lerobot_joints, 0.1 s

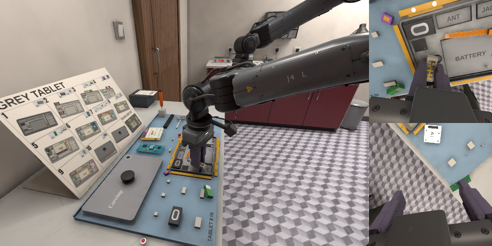R joints -58 -6 12 123 -35 -52 -30, 110 -213 144, 18 21 -96, 76 -65 0, 94. L joints -15 9 -34 89 4 -71 -1, 249 94 43, 0 0 -100, -53 -85 0, 16. Torso joints 727. Base. Camera 254 511 395, 7 -88 -47, -100 -8 -1
{"right_j1.pos": -57.6, "right_j2.pos": -5.6, "right_j3.pos": 11.9, "right_j4.pos": 122.8, "right_j5.pos": -34.7, "right_j6.pos": -51.7, "right_j7.pos": -30.4, "right_grip.pos": 100, "left_j1.pos": -15.4, "left_j2.pos": 8.9, "left_j3.pos": -33.6, "left_j4.pos": 88.9, "left_j5.pos": 3.6, "left_j6.pos": -71.4, "left_j7.pos": -1.1, "left_grip.pos": 17, "t1.pos": 727.0, "forward.pos": 0.0, "left.pos": 0.0, "turn_left.pos": 0.0}

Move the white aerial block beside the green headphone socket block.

{"right_j1.pos": -57.5, "right_j2.pos": -5.6, "right_j3.pos": 11.9, "right_j4.pos": 122.8, "right_j5.pos": -34.7, "right_j6.pos": -51.7, "right_j7.pos": -30.4, "right_grip.pos": 100, "left_j1.pos": -15.8, "left_j2.pos": 10.2, "left_j3.pos": -33.0, "left_j4.pos": 91.1, "left_j5.pos": 0.5, "left_j6.pos": -72.7, "left_j7.pos": -3.7, "left_grip.pos": 13, "t1.pos": 726.9, "forward.pos": 0.1, "left.pos": 0.0, "turn_left.pos": 0.0}
